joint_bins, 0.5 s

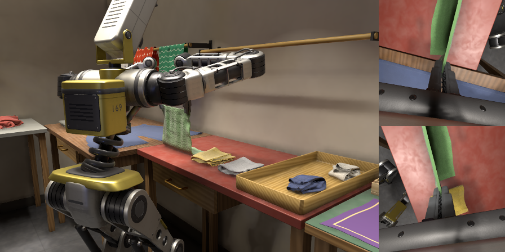R joints 108 43 -89 128 94 -88 24, 362 -110 962, 25 6 -97, 86 -48 19, 3. L joints 81 29 -61 97 86 -100 -55, 464 74 963, 9 -24 -97, -86 47 -20, 4. Torso joints 320. Base. Camera -792 -679 1130, 88 43 -18, 43 -90 -2

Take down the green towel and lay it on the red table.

113 118 120 148 114 139 159 0 109 147 125 159 127 131 138 12 128 128 128 128
